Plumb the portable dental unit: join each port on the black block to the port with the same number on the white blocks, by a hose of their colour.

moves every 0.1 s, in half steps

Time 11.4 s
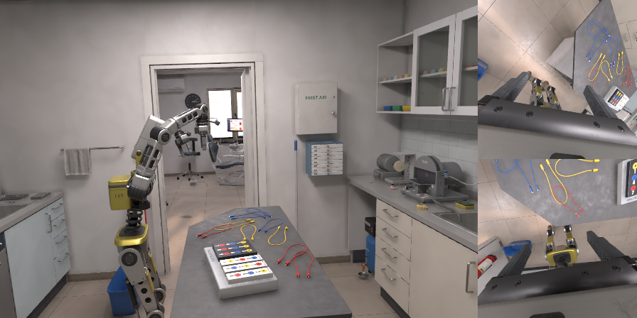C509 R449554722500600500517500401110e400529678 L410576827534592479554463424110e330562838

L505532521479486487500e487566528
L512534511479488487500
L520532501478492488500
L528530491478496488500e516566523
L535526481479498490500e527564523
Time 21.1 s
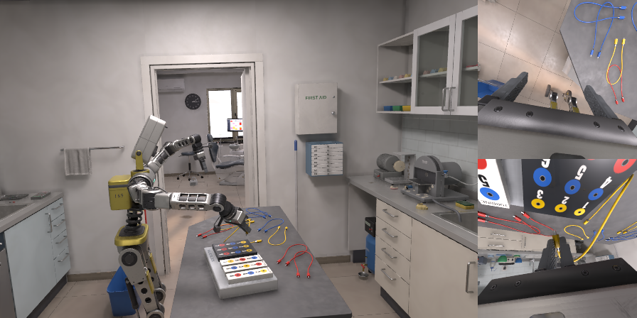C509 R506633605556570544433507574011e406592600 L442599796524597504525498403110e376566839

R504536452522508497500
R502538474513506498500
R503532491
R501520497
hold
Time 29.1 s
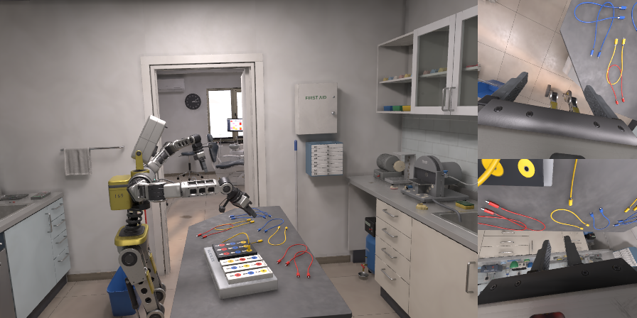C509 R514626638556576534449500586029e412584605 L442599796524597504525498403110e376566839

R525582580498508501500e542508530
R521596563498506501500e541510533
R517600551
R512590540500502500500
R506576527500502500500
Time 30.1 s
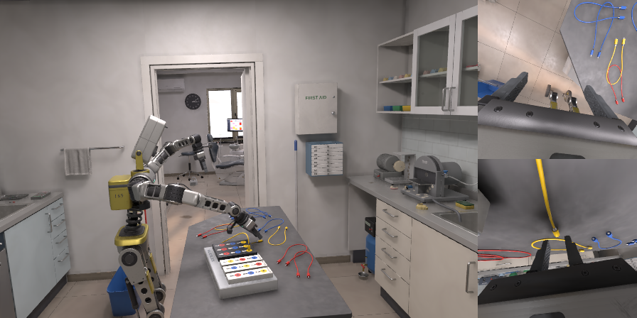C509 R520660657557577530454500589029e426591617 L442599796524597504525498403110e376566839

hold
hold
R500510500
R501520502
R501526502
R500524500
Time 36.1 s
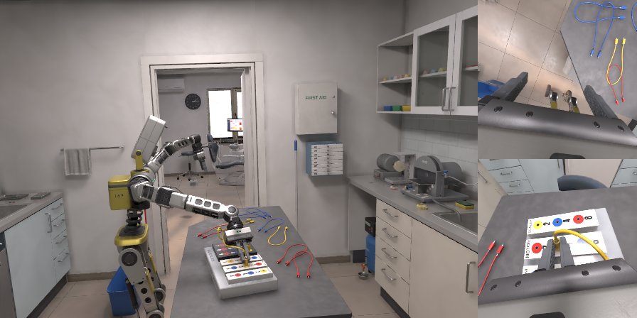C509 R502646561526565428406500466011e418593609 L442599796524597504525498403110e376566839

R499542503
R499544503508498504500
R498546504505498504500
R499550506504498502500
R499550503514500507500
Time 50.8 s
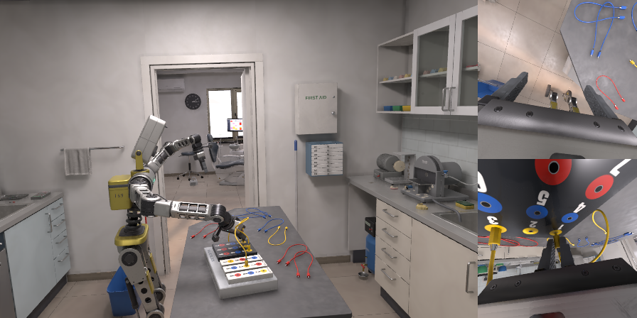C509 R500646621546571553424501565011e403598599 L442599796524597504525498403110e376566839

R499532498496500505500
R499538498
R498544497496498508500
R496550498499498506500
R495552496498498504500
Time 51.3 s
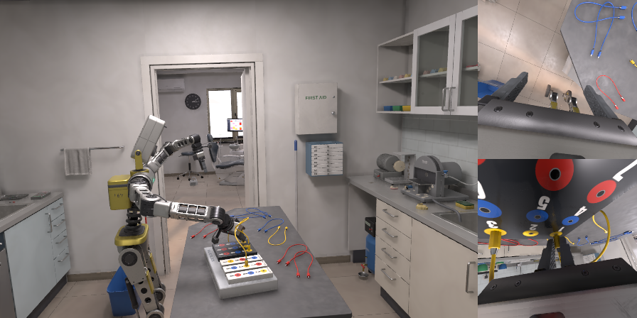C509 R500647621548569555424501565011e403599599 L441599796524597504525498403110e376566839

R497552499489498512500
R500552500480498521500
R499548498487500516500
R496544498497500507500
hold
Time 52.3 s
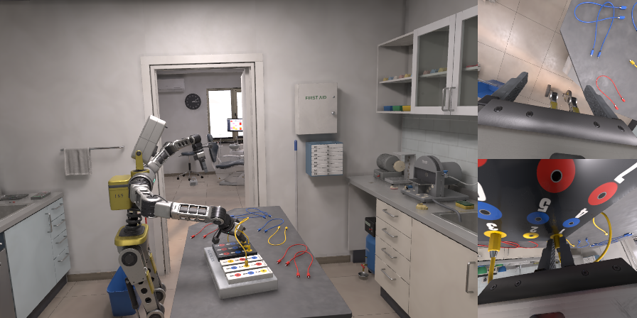C509 R500648621545571554423500564011e404599599 L442599796524597504525498403110e376566839

R499492503502500499500
hold
hold
hold
hold
R499492503502500499512
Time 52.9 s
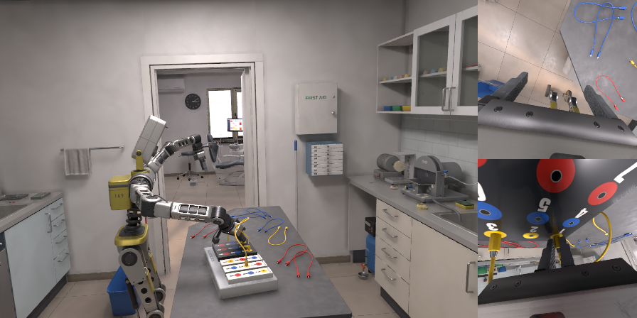C509 R500648621545571554424500565011e403599599 L442599796524597504525498403110e376566839

hold
R496500498
hold
R498502497
R489484488
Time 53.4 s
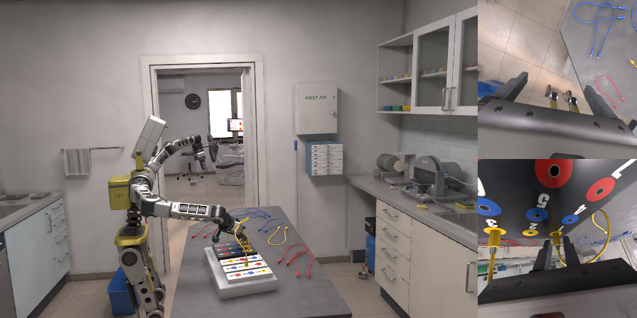C509 R500647621546570554424500565023e403599599 L442599796524597504525498403110e376566839

R481460479
R473430475502504503500
R472410483508508509500
R480424513517520522500
R494450548526532535500
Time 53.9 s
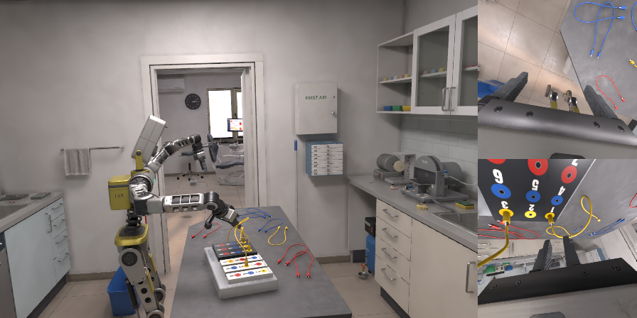C509 R493629618545570555430489570023e397596596 L442599796524597504525498403110e376566839

R504468567528538541500
R505478572529540543503
R503484573529542543500
R505488572527542544500e522488512
R505492572527542547500e524484515
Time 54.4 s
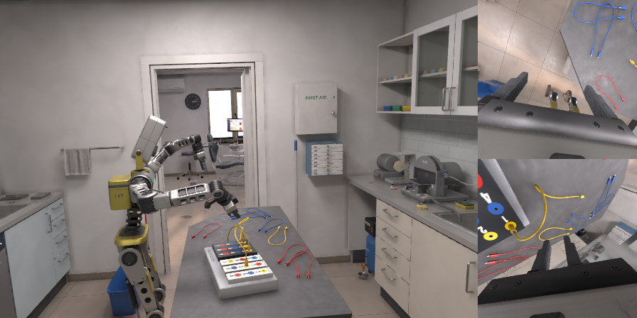C509 R494623637537572559473448581026e403594599 L442599796524597504525498403110e376565839

R505494569527542547500e526492514
R505496569526542545500e527496515
R504498570524542546500
R504498570524542546500
R504500570522542548500
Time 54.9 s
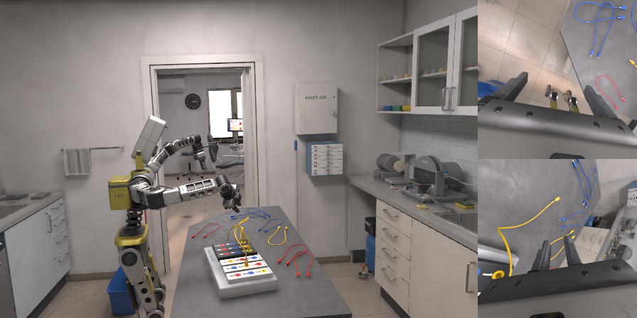C509 R496622657530572563531431565026e410592603 L442599796524597504525498403110e376566839

R505504569521542549500
R505508569521542549503
R505516569519542550500
R504522570518540548500
R504530570517540547500
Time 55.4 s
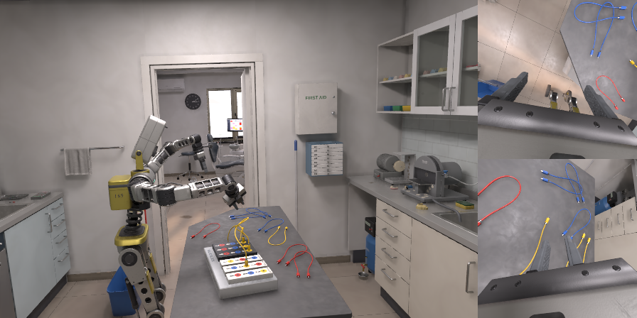C509 R497625676521572566580448530029e420590610 L442599796524597504525498403110e376566839

R504540570514538546500e534496533
R505554569512536543500
R506566566511534538500
R503580561510530537500
R502584557508526533500
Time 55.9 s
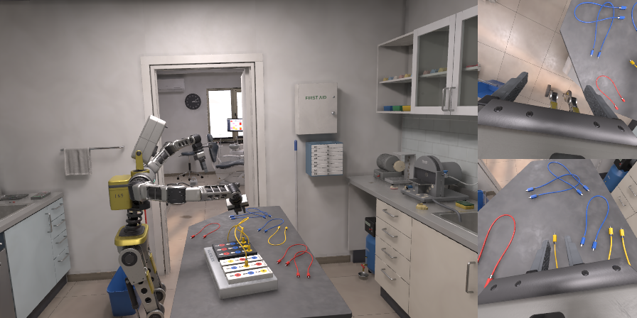C509 R498639693516571568598480498029e429593620 L442599796524597504525498403110e376566839

R502580547506520527500
R503570537505516518500
R501554523502510511500
R499540510502504506500
R499520503501502502500
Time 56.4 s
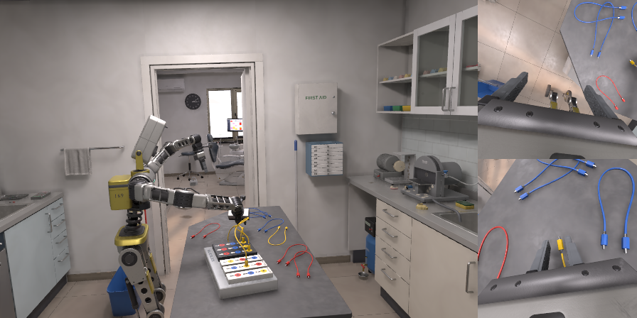C509 R499659704512571570598500483029e434600627 L442599796524597504525498403110e376566839

hold
R500500500
hold
hold
hold
R501510502
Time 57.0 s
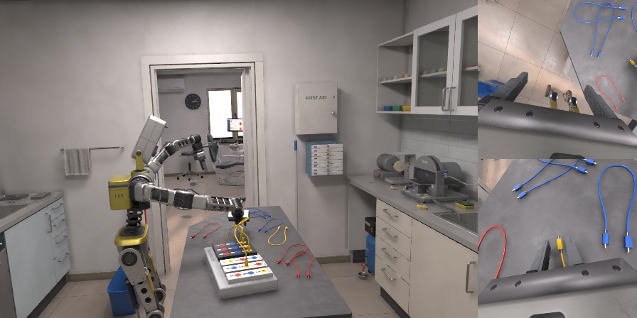C509 R499659704513571570598500482029e434601627 L442599796524597504525498403110e376566839

R502520503
R501526502
R501524502
R500518500
R500512500
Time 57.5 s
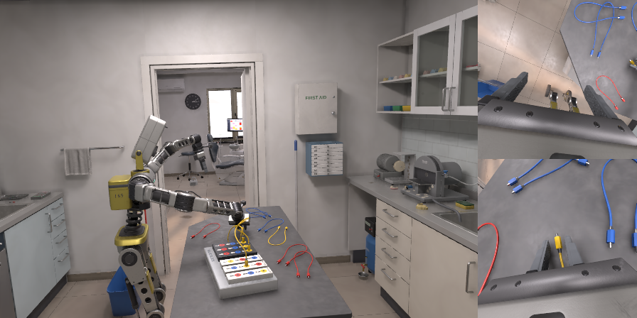C509 R499665704513571570598500482029e435604629 L442599796524597504525498403110e376566839

hold
hold
R500500500500500500471
hold
hold
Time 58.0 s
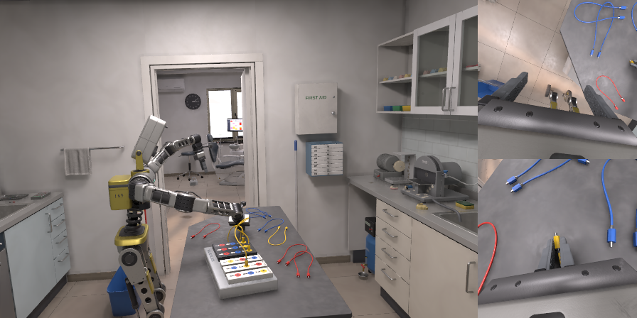C509 R499666704513571570598500482011e435604629 L442599796524597504525498403110e376566839

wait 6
R500502500
hold
hold
R499478498
R499450496498500501500
R499422481494498499500
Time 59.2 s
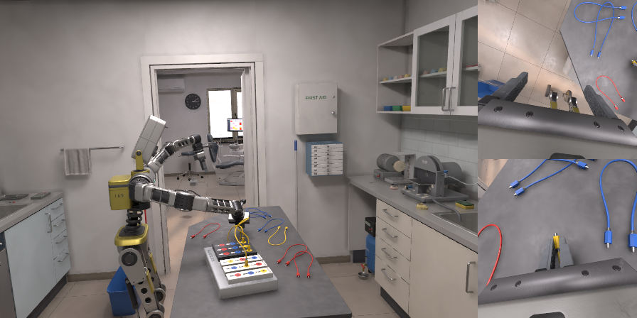C509 R499661704513571569598500482010e434601628 L442599796524597504525498403110e376566839

R496406462489498498500
R495404438482498495500
R492412421477498494500
R491420412473496496500
R491426407471496496500e469448475
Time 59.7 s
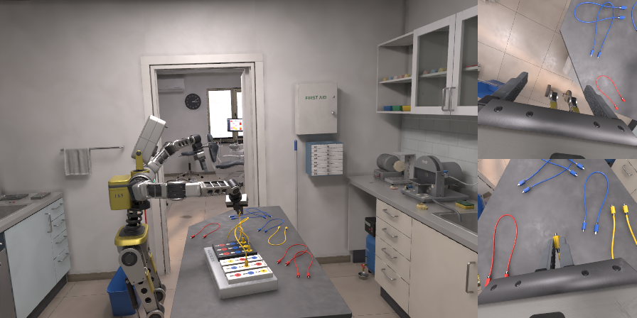C509 R497636686514581556599493485010e427586619 L442599796524597504525498403110e376566839

R491438400468496495500
R489452394463496496500
R489464391459494496500
R491474390454494497500
R491484390453496498500
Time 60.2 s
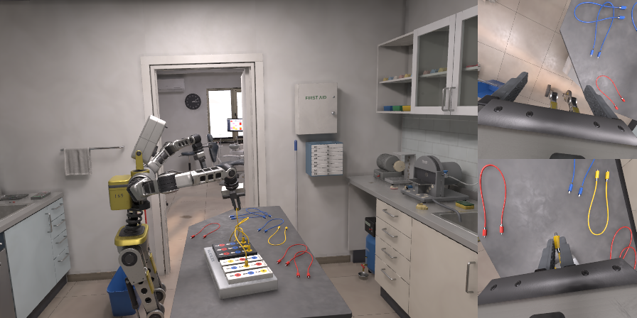C509 R494623657517595525599485493010e420577613 L442599796524597504525498403110e376566839

R491490390450494497500
R491496390447494500500e487484495
R490500389448496501500e487484495
R490502389449496503500e486490493
R490506389449494503500e487506487
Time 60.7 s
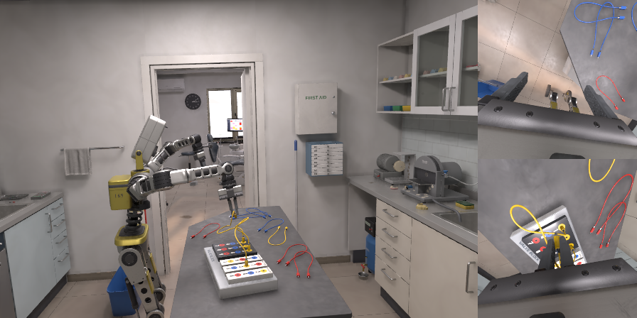C509 R491622626516596479599484505011e415573611 L442599796524597504525498403110e376566839

R490508389453494505500e486520483
R489512387457496505500
R489518384460496505500e483530478
R489524384465496505500e482534476
R488532385470496506500e479540476
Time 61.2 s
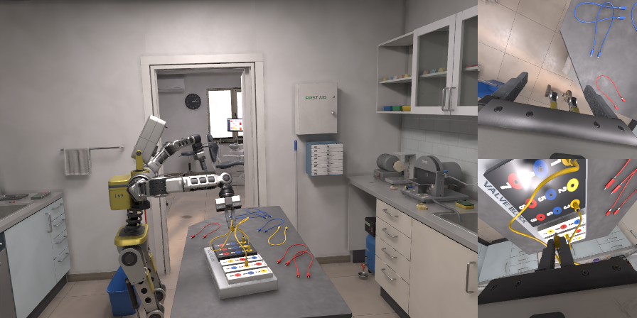C509 R488626595514582444599493514011e411581606 L442599796524597504525498403110e376566839

R489540391475496505500
R491550412479498505500
R494552437485498503500
R498548465491498501500
R499538484496500501500
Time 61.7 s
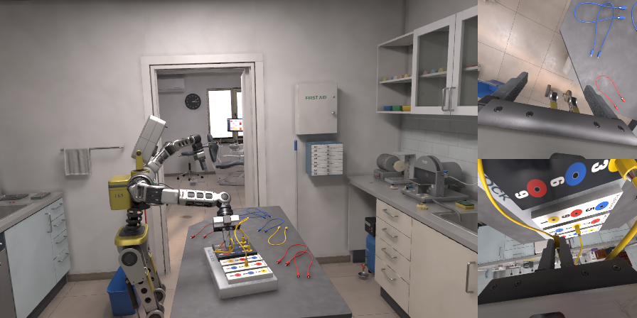C509 R486639573512571431598500517011e409588602 L442599796524597504525498403110e376566839

R499520496
R500506500
hold
hold
R499508503
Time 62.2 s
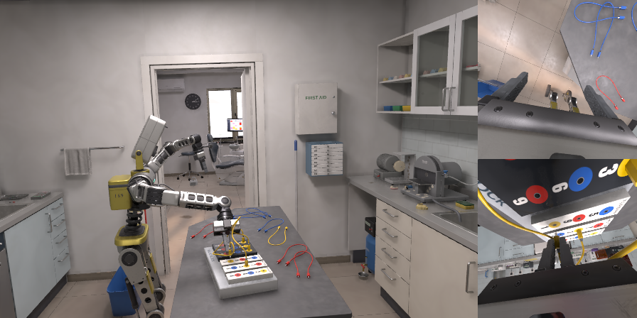C509 R486642573512571431599500517011e409589603 L442599796524597504525498403110e376566839

R499518503
R498518501
R500514500
R500514500
R500512500503500501500
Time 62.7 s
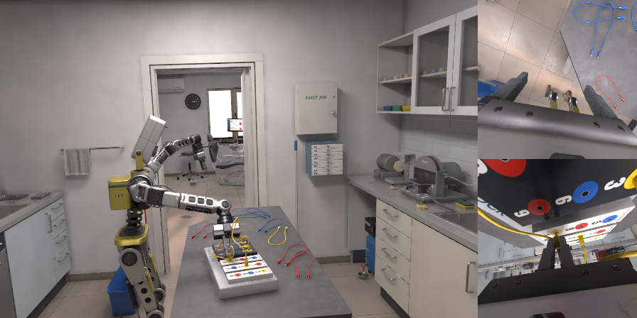C509 R486646573512571431598500517011e410590603 L442599796524597504525498403110e376566839

R500512500
R498514501503500501500
R498514501
hold
hold
R498524501505500504500
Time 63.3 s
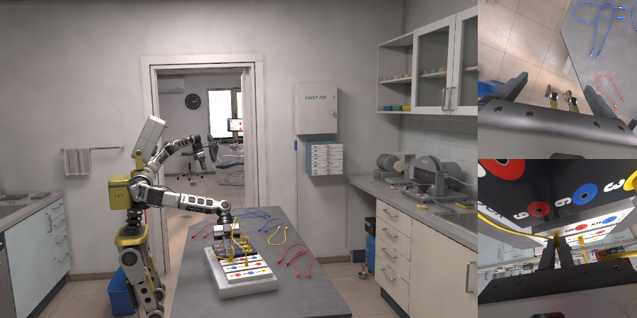C509 R486647573513571431598499517011e410590603 L442599796524597504525498403110e376566839

R499534503
R499540503508500504500
R499546503
R498552504505500504500
R498554504504498502500
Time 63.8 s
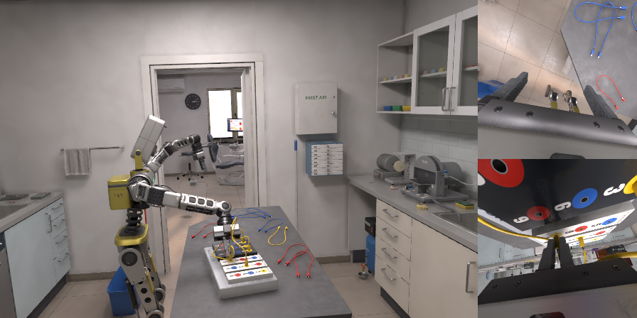C509 R486647574513569429599498517010e411590604 L441599796524597504525497403110e376566839

R498554501517498508500
R499552498528498510500
hold
R499550498508500504500
hold
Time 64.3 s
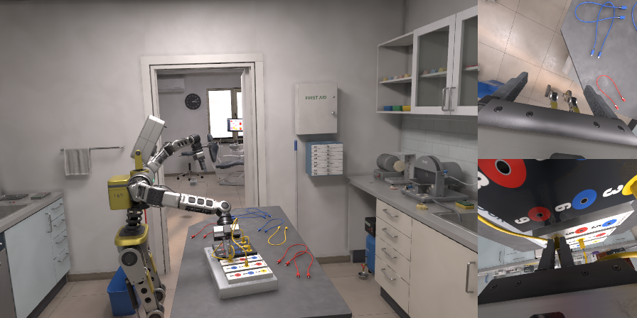C509 R486648574513572432599498517011e411591603 L441599797524597504525497403110e376566839

hold
hold
hold
R501550497514498507500
R501550497519498507500
R499550496522498507500
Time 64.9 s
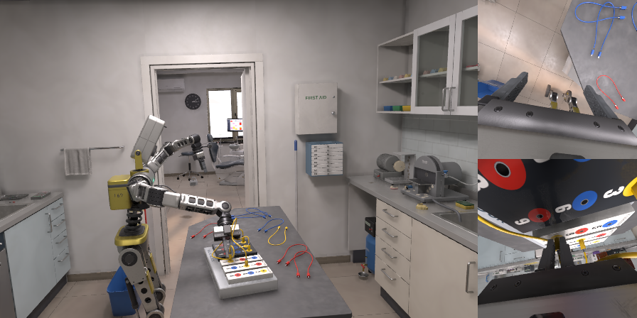C509 R486648574512573433599498516011e411591603 L441599797524597504525497403110e376566839

R501550494522498507500
hold
R499550496511498505500
R499550498503498501500
R499550498496498498500
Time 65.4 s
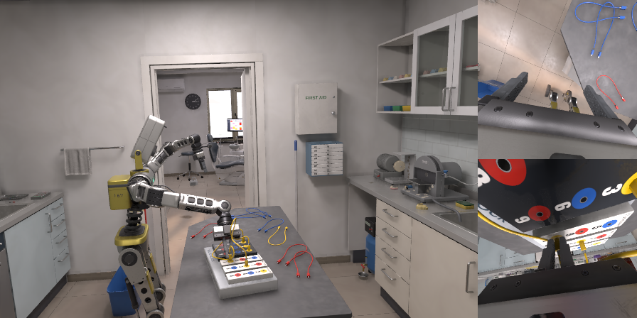C509 R486649574513575435599497517011e410591603 L441599797524597504525497403110e376566839

R500550500494498502500
R500548500496500508500
R500548500506498513500
R502548499517498515500
R500546500520498508500
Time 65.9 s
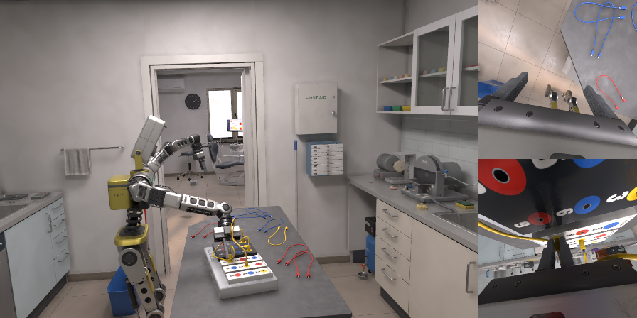C509 R486649574512569429599500517010e412591604 L441599797524597504525497403110e376566839

R500546500516498502500
hold
hold
hold
R499534498507498503500
R501520497502498503500
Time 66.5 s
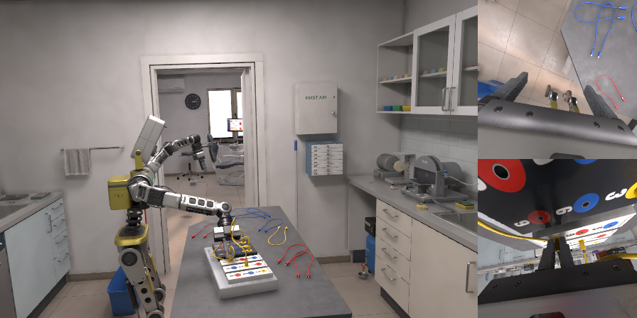C509 R486649574513571431599499517010e411591603 L441599796524597504525498403110e376566839

R499506496499500503500
R499496496498500501500
R499492496
hold
hold
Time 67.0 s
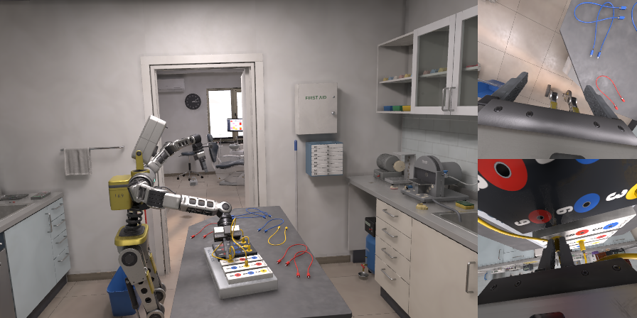C509 R486649574512572432598500518010e410591603 L442599796524597504525498403110e376566839

hold
R501496497497500499510
R500498500500500500507
R499492503494500499500
R500484500492500498500
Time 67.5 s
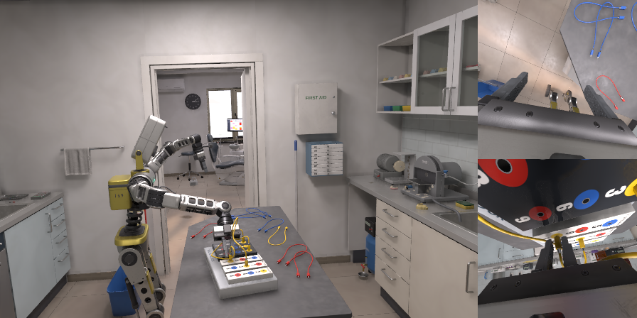C509 R486647574513570430598500518017e410591603 L442599796524597504525498403110e376566839

R500488500494502499500
R500496500497502499500
R500500500
R500502500500500500483
hold
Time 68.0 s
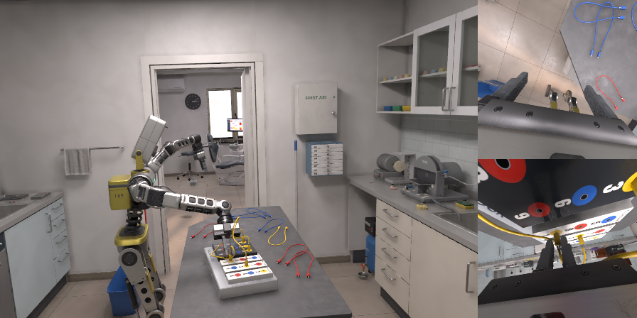C509 R486646574512569429599500517011e410591603 L442599796524597504525498403110e376566839

hold
hold
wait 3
R500508500504500502500
R500516500508500502500
R498526501511498502500
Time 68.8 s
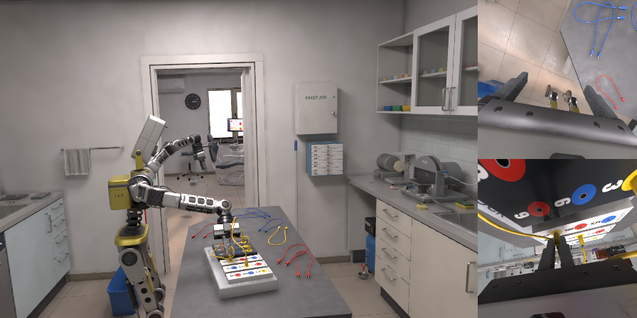C509 R486646574512570430599499517011e410591603 L442599796524597504525498403110e376566839

R498538501511498502500
R498546501511500505500
R498552501
R497554502508500504500
R498556504507498503500
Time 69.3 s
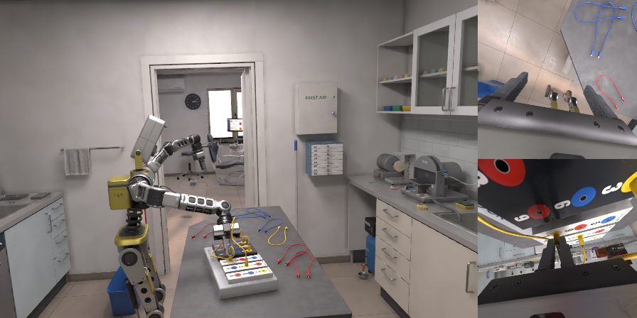C509 R486646574513568428599498517011e410591603 L441599796524597504525497403110e376566839

R498554501519498507500
R499554498531498510500
R499552498523498509500
R498552501508498504500
hold
